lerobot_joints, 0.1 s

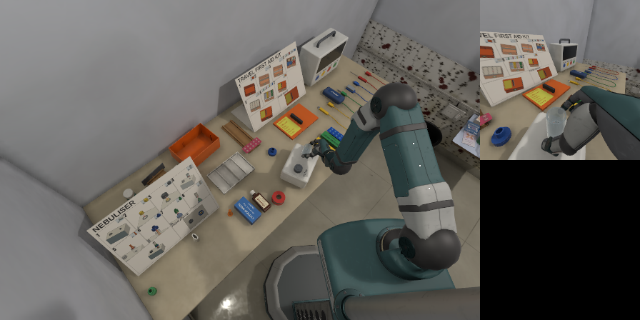R joints -5 62 121 -53 53, 564 85 914, 33 51 -80, 83 -56 -2, 36, tips 16 11 124, 16 81 125, 7 44 68. Torso joints 818. Base. Camera -32 446 1904, 50 -4 -87, -8 -100 1
{"j1.pos": -5.5, "j2.pos": 61.9, "j3.pos": 120.9, "j4.pos": -52.6, "j5.pos": 52.5, "grip.pos": 38, "thumb_x.pos": 15.6, "thumb_y.pos": 11.2, "thumb_z.pos": 124.4, "index_x.pos": 15.7, "index_y.pos": 81.0, "index_z.pos": 125.4, "middle_x.pos": 6.5, "middle_y.pos": 43.8, "middle_z.pos": 68.4, "t1.pos": 818.2, "forward.pos": 0.0, "left.pos": 0.0, "turn_left.pos": 0.0}

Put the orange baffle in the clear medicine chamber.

{"j1.pos": -5.4, "j2.pos": 61.9, "j3.pos": 120.9, "j4.pos": -52.6, "j5.pos": 52.5, "grip.pos": 38, "thumb_x.pos": 15.4, "thumb_y.pos": 11.6, "thumb_z.pos": 124.4, "index_x.pos": 15.7, "index_y.pos": 82.5, "index_z.pos": 125.3, "middle_x.pos": 6.5, "middle_y.pos": 43.7, "middle_z.pos": 73.4, "t1.pos": 818.1, "forward.pos": 0.0, "left.pos": 0.0, "turn_left.pos": 0.0}
